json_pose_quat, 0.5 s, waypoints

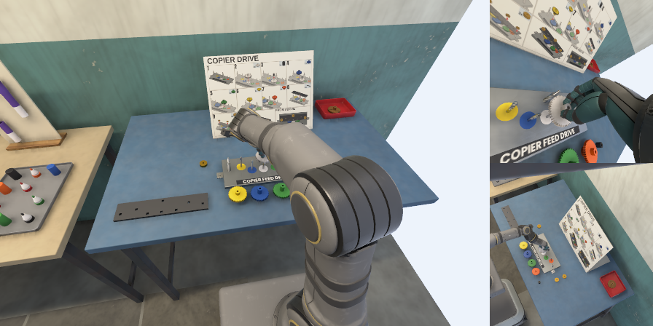R 505 4 88, 2 -5 -100, 70 -71 5, 7, tips 13 30 105, 20 50 105, 5 49 105. Base. Head -9 47. Camera 19 146 574, 68 -11 -73, -16 -99 0
{"arm": {"position": [0.505, 0.004, 0.088], "rotation": [0.025, 0.925, 0.380, -0.002], "gripper": 0.007, "thumb": [0.013, 0.030, 0.105], "index": [0.020, 0.050, 0.105], "middle": [0.005, 0.049, 0.105]}, "base": [0.000, 0.000, 0.000], "head": [-0.161, 0.814]}

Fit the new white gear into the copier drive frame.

{"arm": {"position": [0.505, 0.003, 0.074], "rotation": [0.024, 0.924, 0.381, -0.003], "gripper": 0.000, "thumb": [0.013, 0.038, 0.102], "index": [0.019, 0.046, 0.104], "middle": [0.005, 0.047, 0.104]}}
